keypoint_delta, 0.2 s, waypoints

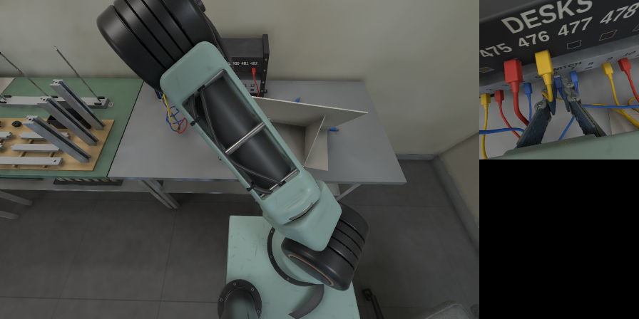R -151 566 642, 1 85 52, 100 -1 -2, 13. Base. Camera 1405, 0 87 49, 100 0 0

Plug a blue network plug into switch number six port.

R501501509511496506485496506 B500500500
